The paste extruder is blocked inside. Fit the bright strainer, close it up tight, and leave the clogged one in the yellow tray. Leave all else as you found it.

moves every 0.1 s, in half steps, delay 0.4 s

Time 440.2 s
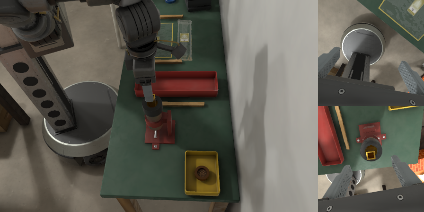C555 R484645365500600500504500400074e420571367 L434651503500600500533500405110e417571564

hold
hold
hold
hold
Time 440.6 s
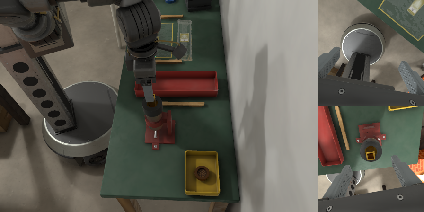C555 R484645365500600500504500400074e420571367 L434651503500600500533500405110e417571564

hold
hold
hold
hold
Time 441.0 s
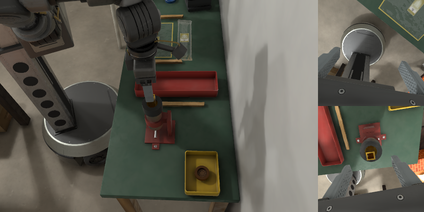C555 R484645365500600500504500400074e420571367 L434651503500600500533500405110e417571564

done
